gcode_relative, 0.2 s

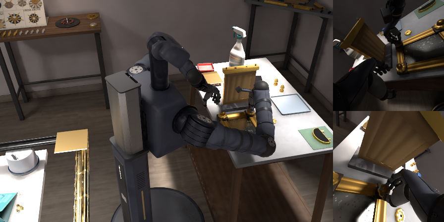R 601 -21 804, 0 -1 -100, 67 74 -1, 18, tips 16 31 123, 21 65 125, 4 63 124, -12 60 122, -27 62 109. L 407 79 854, 0 0 -100, -100 1 0, 58, tips 15 -10 124, 21 -84 126, 4 -83 125, -12 -84 122, -28 -86 109. Base. Camera -561 -975 1887, 44 67 -60, 83 -56 -2

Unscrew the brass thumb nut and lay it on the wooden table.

T1 G91 G1 X0.0 Y-0.6 Z0.4 A0.0 B-0.1 C21.8 S3.1
T2 G91 G1 X0.0 Y0.0 Z0.0 A0.0 B0.0 C0.0 S58.0
